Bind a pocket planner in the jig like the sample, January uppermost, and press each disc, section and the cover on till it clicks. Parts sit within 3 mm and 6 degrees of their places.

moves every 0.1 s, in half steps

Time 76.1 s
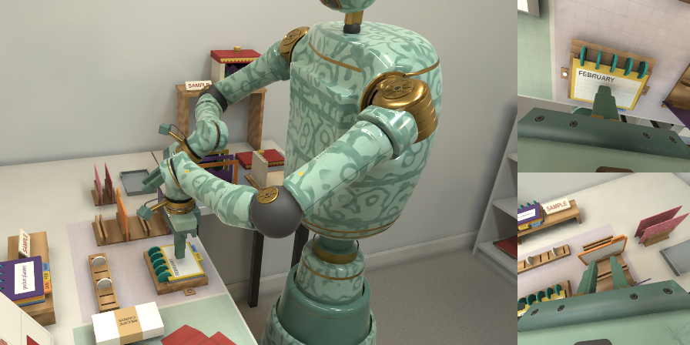C526 R438654528429569491483496598024e476619606 L468675485501600499460501592000e517610434

R469504516478540466500 L527434432
R469504516480542467500 L532440420
R471502514480544469500 L534442414
R475502512480544469500 L531448424
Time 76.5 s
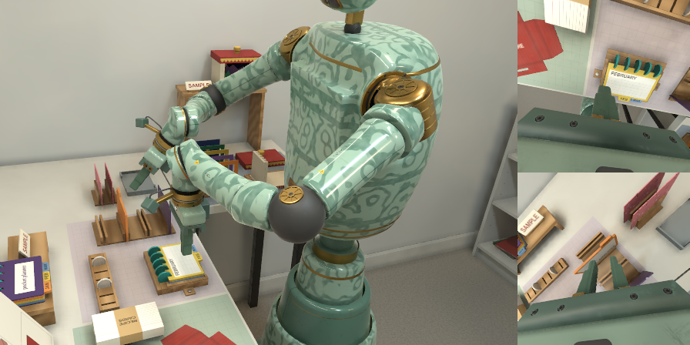C526 R432655532447585498517512598024e475618603 L474661469500600500460500592000e525601418

R477500510482544471500 L524462444
R477498508484544471500 L514476467
R477498508486546471500
R479496507486548473500
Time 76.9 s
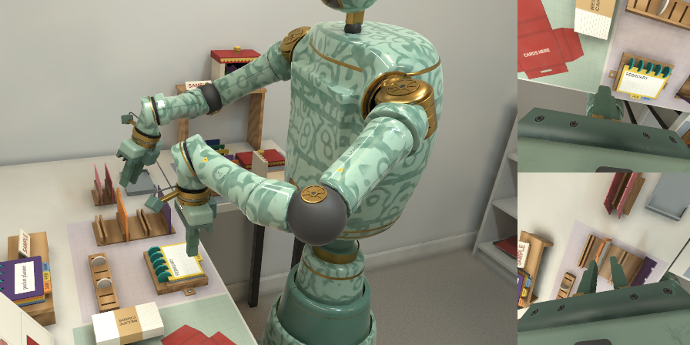C526 R426655534468595502552516584024e472616598 L478656461501600500460500592000e530597412

R482496505488548473500 L500498500
R484494503490550473500
R486494501490550475500
R486498501492544477500
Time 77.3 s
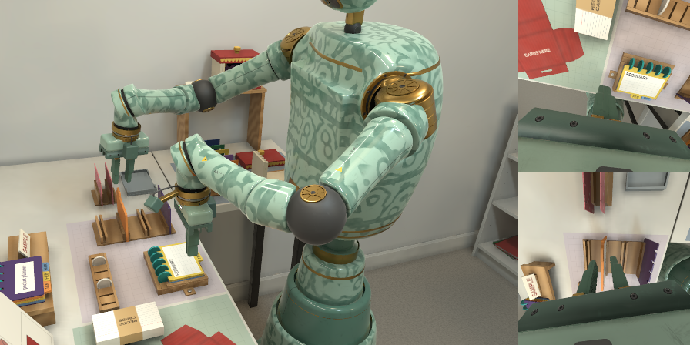C526 R423654534487599501579510560024e469612593 L477655460501600500460501592000e530597412

R490506501493536481500
R494512502495524488500
R498514502498510496500 L502500500
R500510502500502500500
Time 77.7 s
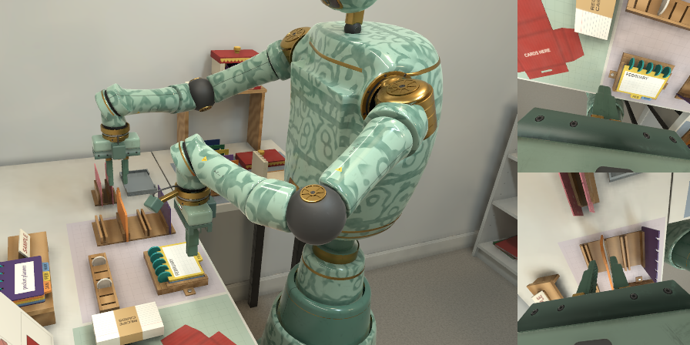C526 R420656534499600498592501539024e468610590 L477655460501600500460501592000e530597412

hold
R500500500
hold
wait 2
R502504500
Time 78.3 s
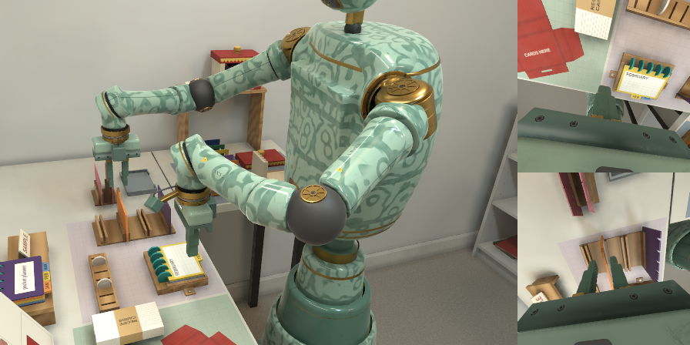C526 R420657534499600499592501539024e468611590 L478655460501600500460501592000e530597412

R502508500
R502516500
R502520500
R502516500500498500500
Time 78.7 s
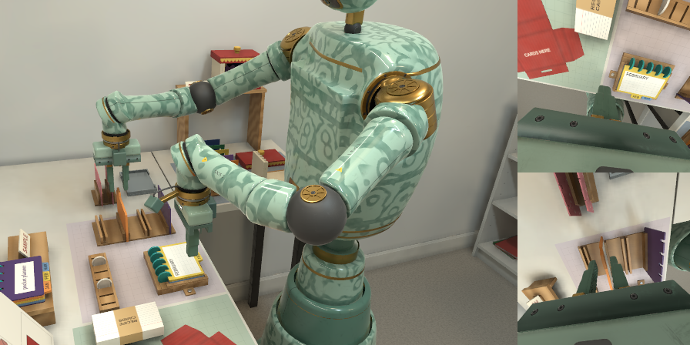C526 R421661534499600499592501540024e469612590 L478656460501600500460501592000e530597412

R500510500
hold
R500500500500500500476
R502500500
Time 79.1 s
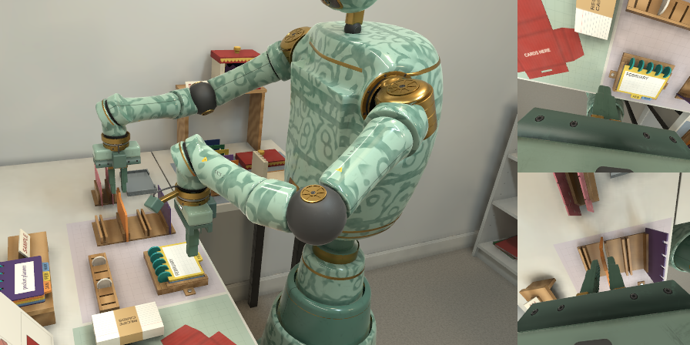C526 R420662534499600499592501540004e469613589 L478655460501600500460501592000e530597412

hold
hold
R500498500
R500488500
R500474498
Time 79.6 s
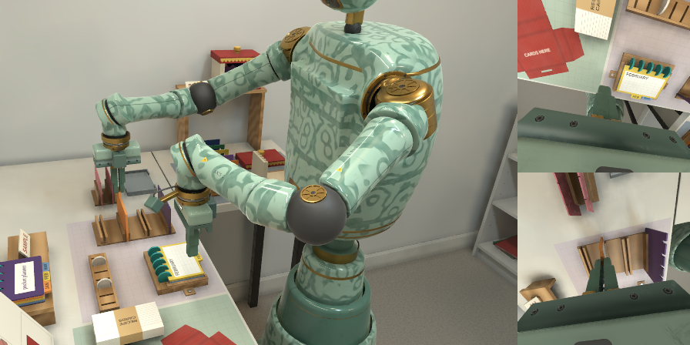C526 R420661534499600499592501540004e469612589 L477656460501600500460501592000e530597412

R502458498500494502500
R502450496501488508500
R501454490505474514500
R501466484507462521500
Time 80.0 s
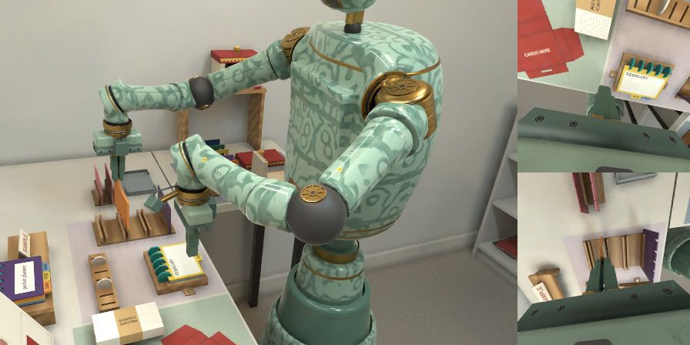C526 R421652533493600500587506550004e467609591 L478655460501600500460501592000e530597412

R504474478508454525500
R506478476508452527500
R506480476510452529500
R508480478512452529500
